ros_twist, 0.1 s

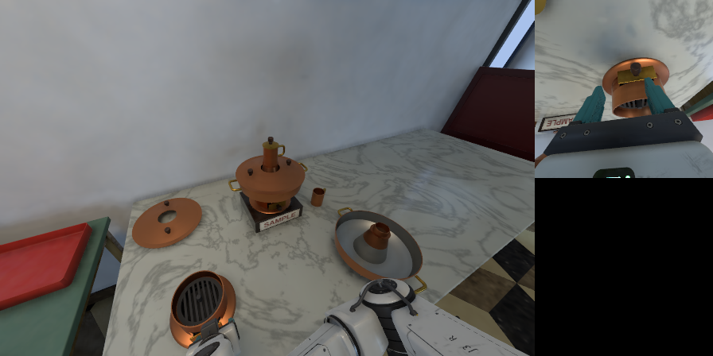R 687 239 86, 47 5 -88, -10 99 0, 70. Base. Camera 524 164 667, 75 -29 -60, -35 -93 0

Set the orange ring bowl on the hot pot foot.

twist: {linear: {x: -0.008, y: -0.211, z: 0.089}, angular: {x: -0.01, y: 0.12, z: 0.38}}
gripper: {position: 0.069}
cmd_vel: {linear: {x: 0.000, y: 0.000}, angular: {z: 0.00}}
